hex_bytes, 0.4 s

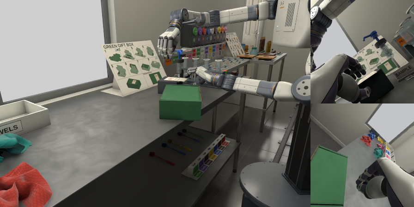R 66 129 1019, -8 99 -15, -47 -17 -86, 0, tips 15 43 124, 21 51 126, 4 49 124, -12 51 122, -27 53 109. L 184 269 1147, -65 53 54, 41 85 -33, 31, tips 15 -24 124, 21 -70 125, 4 -70 125, -12 -71 122, -27 -72 110. Base. Camera 348, -1 33 94, 100 2 0

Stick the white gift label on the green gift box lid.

800800800800800800FFF7E373285380F86F83B7FD82381C8008008008008008007F774092B803817810AD4800800800800800800800800800800800800800800800800800800
